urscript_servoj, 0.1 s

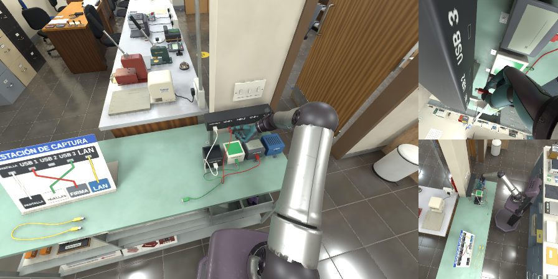R joints 9 62 6 70 50 67 59, 638 144 1021, 2 100 -4, -8 -4 -100, 0, tips 17 36 124, 18 55 126, 6 45 62, -10 44 55, -22 42 50. Torso joints 803. Base. Camera 19 166 1684, 63 10 -77, 16 -99 0
servoj([0.1598, 1.0889, 0.0986, 1.2264, 0.8779, 1.1751, 1.0237])
rq_move(255)
set_thumb([0.017, 0.036, 0.124])
set_index([0.018, 0.055, 0.126])
set_middle([0.006, 0.045, 0.062])
set_ring([-0.010, 0.044, 0.055])
set_little([-0.022, 0.042, 0.050])
set_torso([0.803])
set_base([0.000, 0.000, 0.0000])

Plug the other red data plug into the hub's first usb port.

servoj([0.1595, 1.0884, 0.0989, 1.2271, 0.8787, 1.1737, 1.0238])
set_thumb([0.019, 0.051, 0.119])
set_index([0.019, 0.039, 0.120])
set_ring([-0.011, 0.044, 0.056])
set_base([0.000, 0.000, -0.0001])
